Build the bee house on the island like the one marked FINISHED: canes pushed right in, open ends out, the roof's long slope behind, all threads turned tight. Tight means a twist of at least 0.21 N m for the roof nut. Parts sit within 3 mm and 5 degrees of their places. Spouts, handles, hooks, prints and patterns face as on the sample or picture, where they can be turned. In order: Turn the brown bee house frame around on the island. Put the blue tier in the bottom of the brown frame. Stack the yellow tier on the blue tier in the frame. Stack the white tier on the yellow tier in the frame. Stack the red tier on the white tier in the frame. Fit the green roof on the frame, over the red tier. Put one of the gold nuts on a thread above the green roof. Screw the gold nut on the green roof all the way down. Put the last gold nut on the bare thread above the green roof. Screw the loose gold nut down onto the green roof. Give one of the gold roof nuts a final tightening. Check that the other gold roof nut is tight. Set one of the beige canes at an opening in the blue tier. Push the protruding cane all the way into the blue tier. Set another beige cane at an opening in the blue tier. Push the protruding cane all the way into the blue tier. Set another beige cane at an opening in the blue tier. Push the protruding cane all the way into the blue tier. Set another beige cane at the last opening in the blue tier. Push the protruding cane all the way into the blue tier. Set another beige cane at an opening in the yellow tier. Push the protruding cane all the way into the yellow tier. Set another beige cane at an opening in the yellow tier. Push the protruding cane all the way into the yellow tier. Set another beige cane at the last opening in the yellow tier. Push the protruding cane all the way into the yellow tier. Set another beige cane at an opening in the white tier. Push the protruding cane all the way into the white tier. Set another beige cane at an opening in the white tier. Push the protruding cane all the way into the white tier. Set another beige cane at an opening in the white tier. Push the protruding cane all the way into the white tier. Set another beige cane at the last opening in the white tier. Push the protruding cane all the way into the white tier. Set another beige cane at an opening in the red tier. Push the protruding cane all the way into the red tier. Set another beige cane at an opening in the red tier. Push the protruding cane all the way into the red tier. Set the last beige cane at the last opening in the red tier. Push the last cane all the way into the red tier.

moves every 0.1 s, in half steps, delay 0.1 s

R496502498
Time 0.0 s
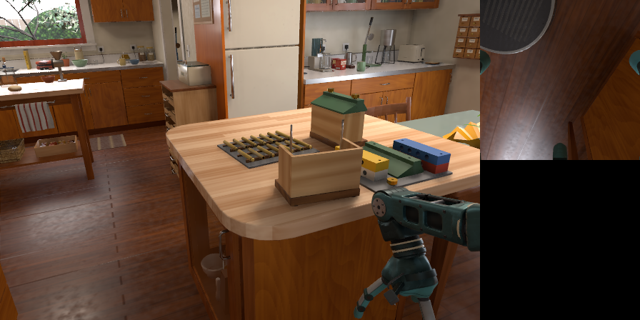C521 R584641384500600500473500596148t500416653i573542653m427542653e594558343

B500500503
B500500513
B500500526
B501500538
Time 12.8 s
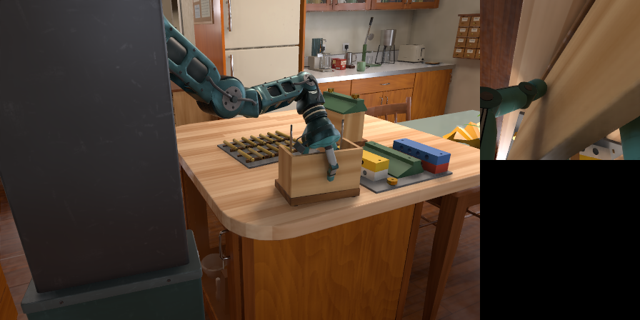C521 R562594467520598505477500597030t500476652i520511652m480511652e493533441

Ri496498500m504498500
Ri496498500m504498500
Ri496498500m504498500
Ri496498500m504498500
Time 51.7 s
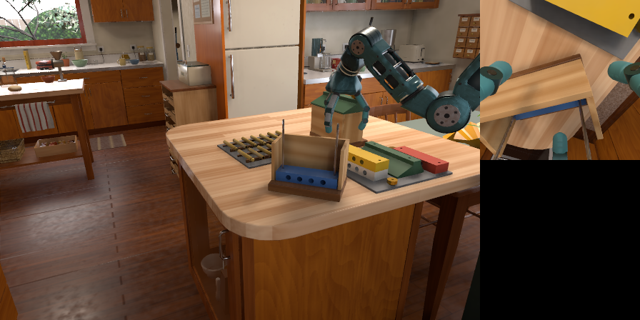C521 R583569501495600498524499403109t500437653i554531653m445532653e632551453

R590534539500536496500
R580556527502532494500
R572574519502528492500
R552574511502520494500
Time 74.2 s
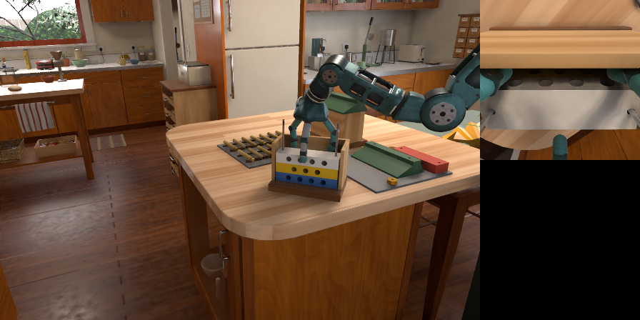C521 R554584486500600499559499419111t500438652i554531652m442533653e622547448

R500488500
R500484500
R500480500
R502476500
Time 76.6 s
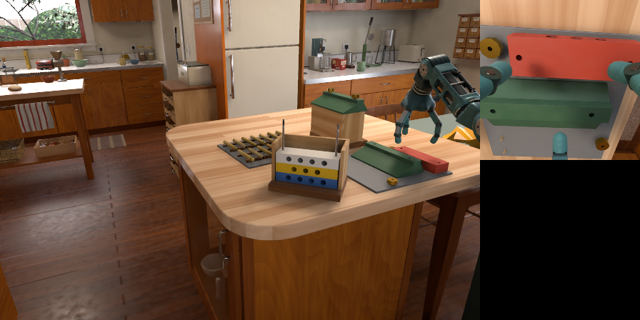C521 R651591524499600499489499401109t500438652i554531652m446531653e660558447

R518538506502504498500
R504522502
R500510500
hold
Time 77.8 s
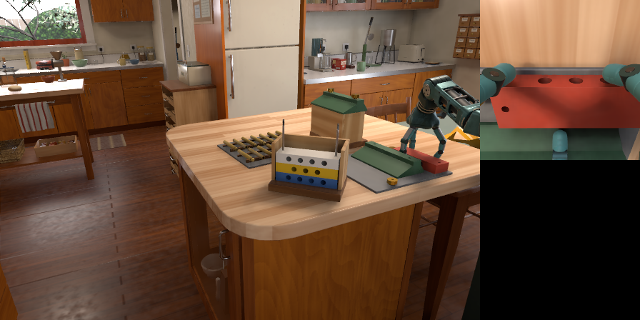C521 R655605526500600500486500401097t500442652i548528652m450529653e661559444

Rt500503500i496497500m504498500
Ri496497500m504498500
Rt500504500i496497500m504498500
Rt500505500i496497500m504498500
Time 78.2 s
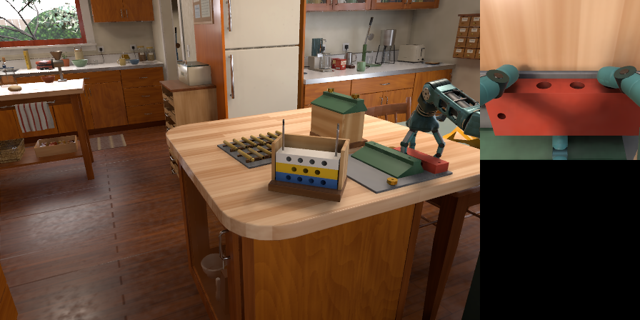C521 R655606526500600500486500401089t500445652i543525652m454526653e661559443

Rt500505500i496498500m504498500
Rt500505500i496498500m504498500
Rt500505500i496498500m504497500
Rt500505500i496498500m504497500
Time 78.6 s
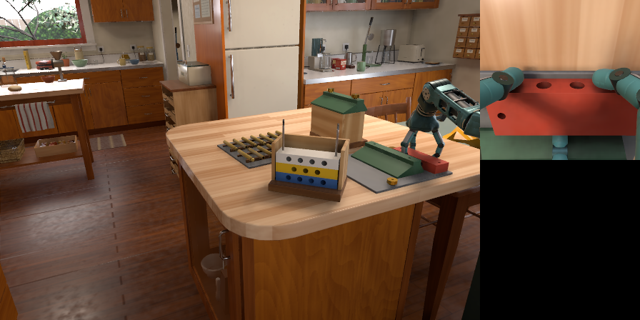C521 R655606526500600500486500401079t500451652i539523652m458524653e661559443

Rt500505500i501500500m500500499
Rt500505500m499500500
Rt500505500
Rt500505500
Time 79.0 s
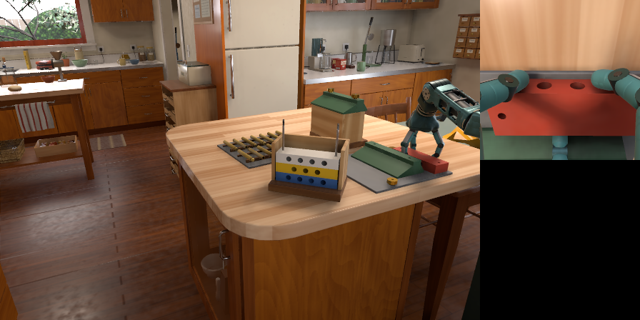C521 R655606526500600500486500401076t500457652i539523652m457525653e661559443

Rt500501500
Rt500503499i494497499m506496499
Rt500506499i489493498m513493498
R500496500t500511498i485491497m517491497
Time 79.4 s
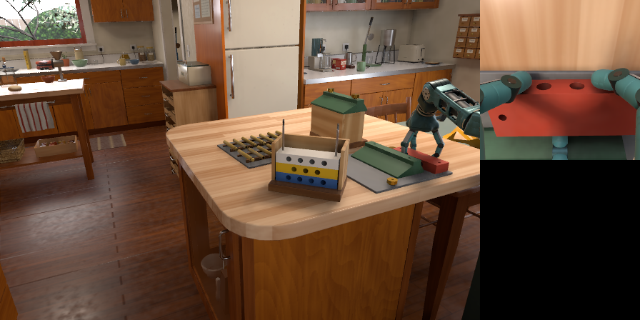C521 R655606526500600500486500401071t500459652i537521652m458524653e661559443

R500492500m516491497
R500486500t500511498m519489496
R500480500i489494497m518490497
R500480500
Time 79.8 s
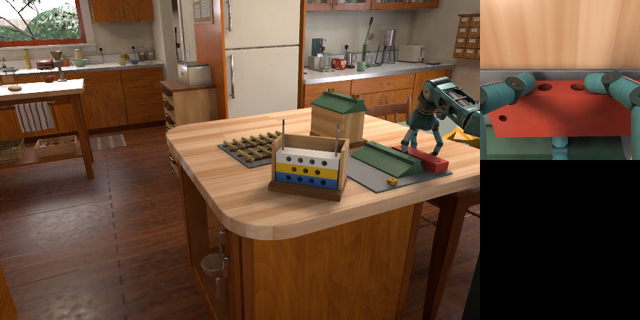C521 R655603526500600500486500401066t500463652i532519652m458524653e661559444

R500480500m518490496
R498472500
R496464500
R484448498
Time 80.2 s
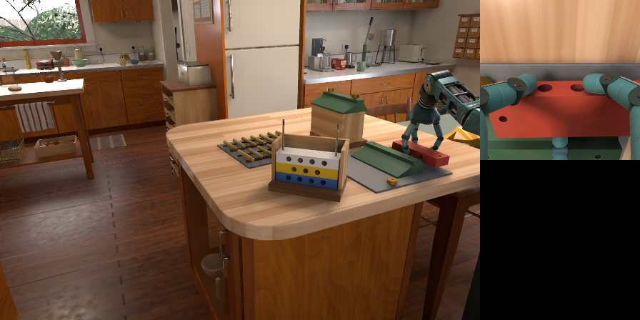C521 R655597526500600500486500401064t500465652i531518651m457525653e661558445

R470432496500498500500
R444424495500494500500
R424422493498492500500
R408422491498490500500
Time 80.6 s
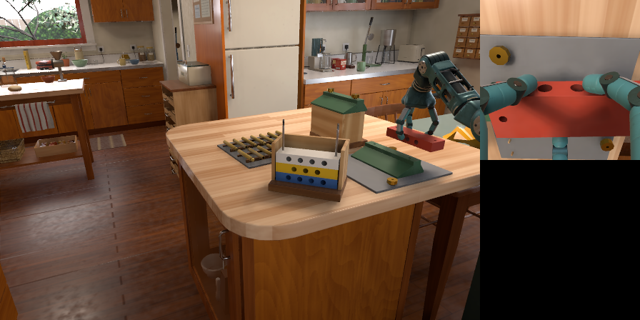C521 R643582524500600500490501401064t500465652i530518651m457525653e657557452

R402426489498490500500
R402428489500490500500
R404428489500490500500
R408430487498490502500
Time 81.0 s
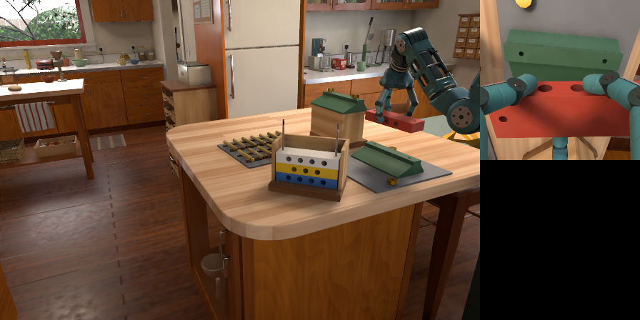C521 R622566522501600501498501400064t500465652i530518651m457525653e646552461

R414436487498492502500
R438454491500494500500
R462470496500496500500
R482486498
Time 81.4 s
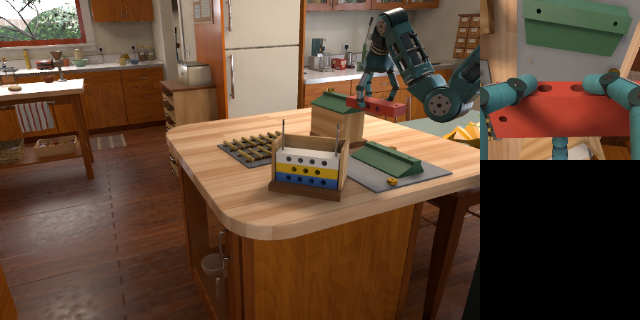C521 R608556520501600501502500400064t500465652i530518651m457525653e635547467

hold
hold
hold
hold
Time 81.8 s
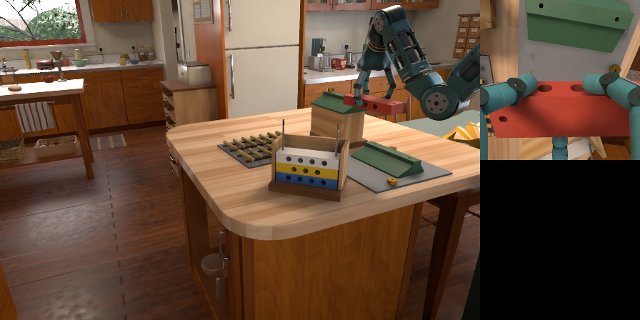C521 R608555520500600500503500400064t500465652i530518651m457525653e635546467

B504500500
B516500500
B529500499
B534500498
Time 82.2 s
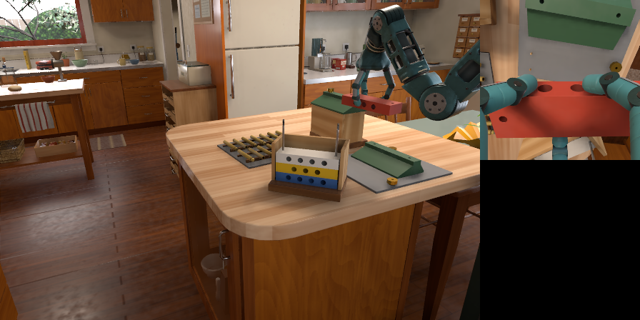C521 R603555518500600500503500400064t500465652i530518651m457525653e629546465

B526500498
B512500499
hold
hold
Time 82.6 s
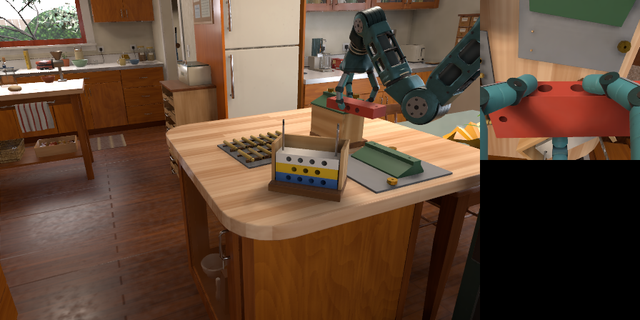C521 R593555514501600501502501400064t500465652i530518651m457525653e622546462

hold
hold
hold
hold
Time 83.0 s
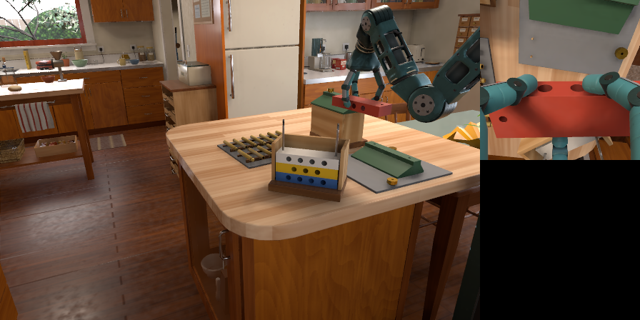C521 R596555515500600500502500400064t500465652i530518651m457525653e623546462

hold
hold
R496496496500496500500
R474494484500490500500
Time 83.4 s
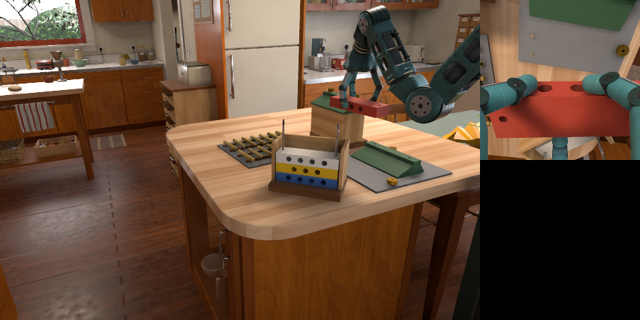C521 R595555515500600500504500400064t500465652i530518651m457525653e622546462

R444492467500480500500
R420490453500472500500
R409488445500466500500
R407486443498462500500
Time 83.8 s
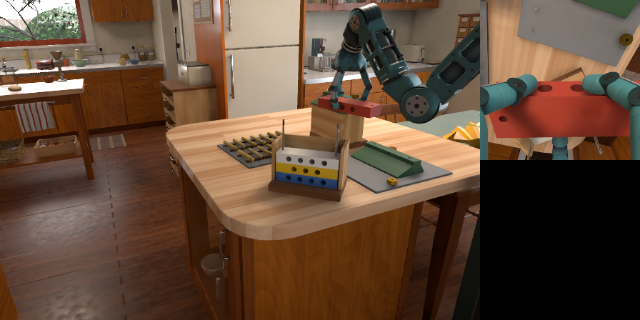C521 R579553506501600501523501403064t500465652i530518651m457525653e615545459

R407486443498462500500
R407486441500464502500
R413490445500466502500
R424496453500470500500
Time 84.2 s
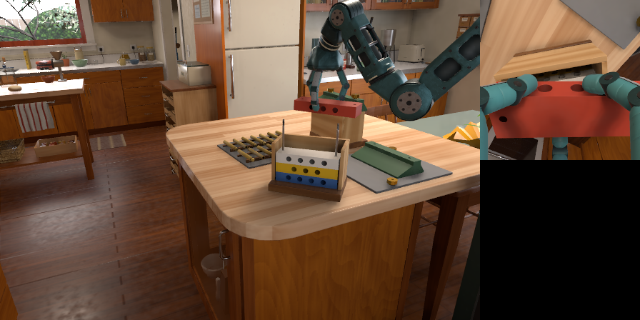C521 R560550493501600501549500413064t500465652i530518651m457525653e606541454

R446504465500478500500
R468510480500488502500
R486512490498494502500
R496512496
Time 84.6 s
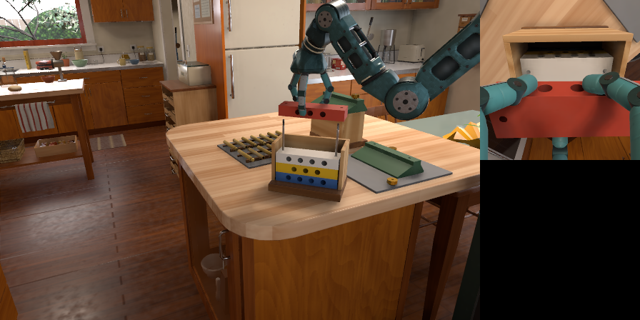C521 R551552488501600501558500419064t500465652i530518651m457525653e603540451

R500506500
hold
hold
R498504500
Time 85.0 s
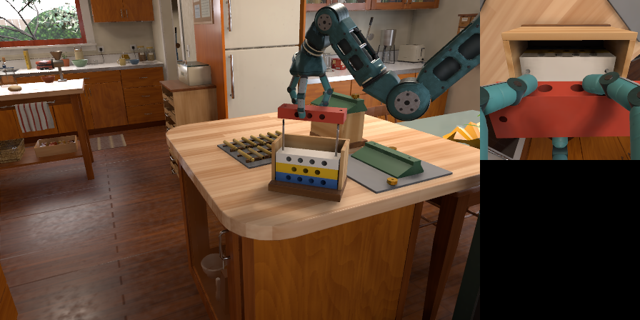C521 R551553488500600500559500419064t500465652i530518651m457525653e603541451

R496508502
R496512502
R496514500498500500500
R498514498
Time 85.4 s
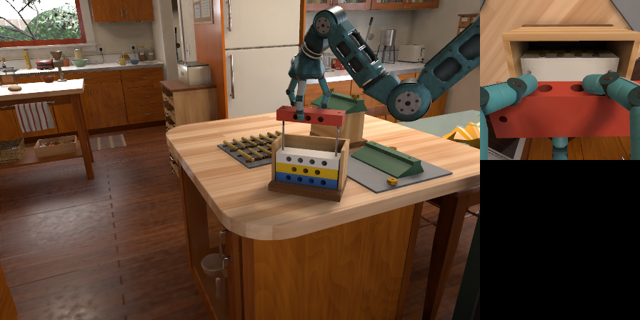C521 R550556488501600500559499419064t500465652i530518651m457525653e604541451

R500512500
hold
hold
hold
